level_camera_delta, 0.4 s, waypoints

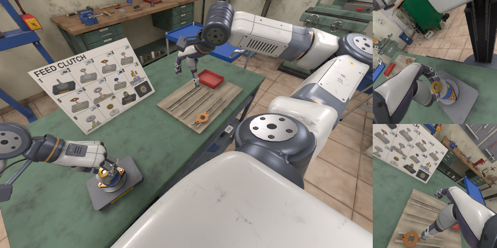R 4 317 488, 0 100 0, -62 0 79, 96, tips 15 -12 123, 23 106 124, 6 106 125, -10 40 66, -21 39 60. L -259 438 158, 0 100 -1, -98 -1 -20, 26, tips 9 -26 123, 25 -66 125, 6 -68 125, -10 -43 56, -22 -42 51. Base. Camera 549, 0 78 62, 100 0 0

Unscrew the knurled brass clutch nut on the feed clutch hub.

R500501502501501501500t500500500i499500500m499500500r500500500l500500500 L500499502501481500485t515465486i497515495m499517493r500500500l501501501 B500499500
